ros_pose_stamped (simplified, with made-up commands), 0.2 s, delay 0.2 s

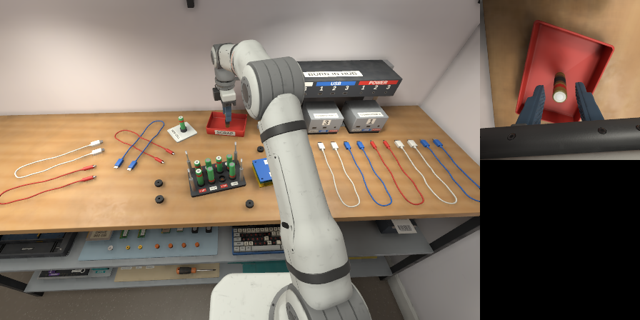R 709 190 63, 0 0 -100, -97 -25 0, 40. Base. Camera 3 149 582, 67 -1 -74, -1 -100 0
pose: {position: {x: 0.7086, y: 0.1901, z: 0.0631}, orientation: {x: -0.791, y: 0.612, z: -0.001, w: 0.001}}
gripper: {position: 0.0401}
base: {forward: 0.0000, left: 0.0000, turn_left: 0.000}

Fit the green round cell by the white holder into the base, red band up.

pose: {position: {x: 0.7079, y: 0.1911, z: 0.0793}, orientation: {x: -0.791, y: 0.612, z: -0.001, w: 0.002}}
